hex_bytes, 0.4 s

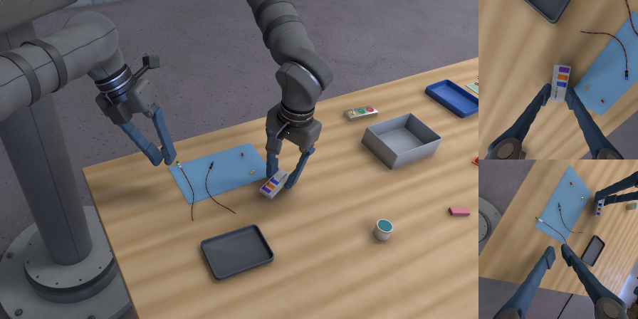R -99 588 596, 44 89 -10, 85 -45 -29, 14. L 148 649 623, 0 100 0, -78 0 62, 31. Camera 683, 6 70 71, 100 -9 0

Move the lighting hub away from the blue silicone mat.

800800800800800800E318007F88CD80D7EF855D39
